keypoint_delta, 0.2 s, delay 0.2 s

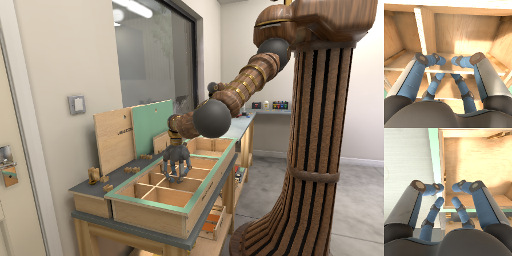R 152 332 1580, 0 100 0, -92 0 -39, 35, tips 0 -28 178, 28 0 178, 0 28 179, -28 0 179. L -89 468 961, -3 100 0, 90 3 43, 29, tips 0 25 177, 23 1 177, -1 -24 177, -24 -1 177. Base. Camera 452, -1 22 98, 100 3 0

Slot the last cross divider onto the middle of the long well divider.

R500500500496500498504500502t500500500i500500500m500501500r500500499 L500498500504500501495500497t500502501i505499502m501496501r498501502 B500500500
